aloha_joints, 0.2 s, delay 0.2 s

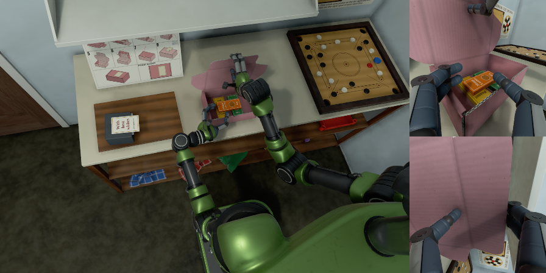R joints -27 27 104 -16 -97 20, 717 -4 1010, 98 -1 -22, 22 0 98, 61, tips 0 -38 145, 12 40 146, -12 40 146. L joints 7 3 92 87 -89 6, 596 68 855, 74 -67 -4, -67 -74 -2, 52, tips 0 35 145, 12 -34 146, -12 -34 147. Torso joints 505. Base. Camera 110 354 1900, 34 -17 -93, -24 -97 9
[0.123, 0.048, 1.608, 1.523, -1.560, 0.099, 0.41, 0.000, 0.035, 0.145, 0.012, -0.034, 0.146, -0.012, -0.034, 0.147, -0.464, 0.470, 1.822, -0.279, -1.688, 0.351, 0.48, 0.000, -0.038, 0.145, 0.012, 0.040, 0.146, -0.012, 0.040, 0.146, 0.505, 0.000, 0.000, 0.000]

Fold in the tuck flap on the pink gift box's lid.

[0.122, 0.052, 1.590, 1.533, -1.562, 0.102, 0.42, 0.000, 0.035, 0.145, 0.012, -0.035, 0.146, -0.012, -0.034, 0.147, -0.496, 0.303, 1.816, -0.435, -1.249, 0.444, 0.35, 0.000, -0.027, 0.143, 0.012, 0.031, 0.145, -0.012, 0.031, 0.145, 0.504, 0.000, 0.000, 0.000]
